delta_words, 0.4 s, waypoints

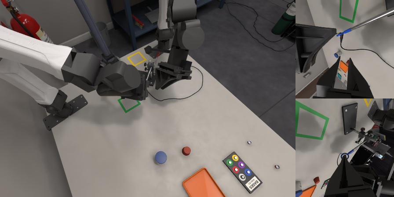R -64 464 304, 58 72 39, 14 -55 82, 2. L 16 450 294, -25 73 -64, 73 58 37, 25. Camera 584, -6 88 48, 100 6 0

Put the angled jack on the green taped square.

R left 4 up 1 away 4 tipnear 15 ccw 13 tipleft 2 close 2 L right 38 up 3 near 18 tipaway 3 tipright 5 open 14
